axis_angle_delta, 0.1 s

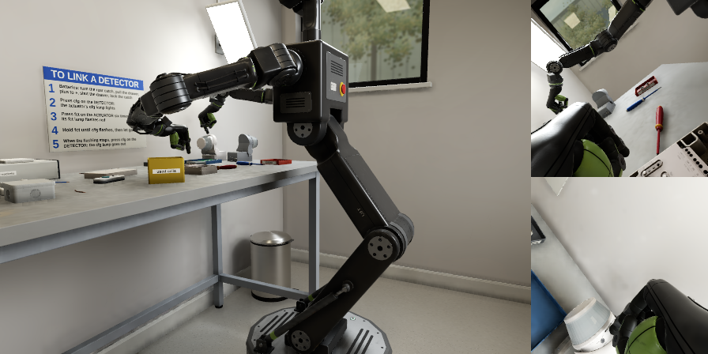R 696 -283 1000, 4 -20 -98, 98 20 0, 0, tips 21 44 81, 17 47 124, 6 43 74, -10 40 66, -22 38 60. L 446 157 927, -6 -51 -86, 9 86 -51, 0, tips 21 -44 80, 17 -48 125, 6 -44 74, -10 -41 66, -22 -39 60. Base. Camera -474 1201 988, 49 -86 -12, -87 -49 -1

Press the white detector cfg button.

right position: 0.1 -0.1 -0.5; rotation: -0.27 0.96 0.01 0.1; thumb: 0.0 0.0 0.0; index: 0.0 0.1 0.1; middle: 0.0 0.0 0.1; ring: 0.0 0.0 0.0; little: 0.0 0.0 0.0
left position: 0.0 0.0 0.0; thumb: 0.0 0.0 0.0; index: 0.0 0.0 0.0; middle: 0.0 0.0 0.1; ring: 0.0 0.0 0.0; little: 0.0 0.0 0.0
base: 0.0 0.0 0.0
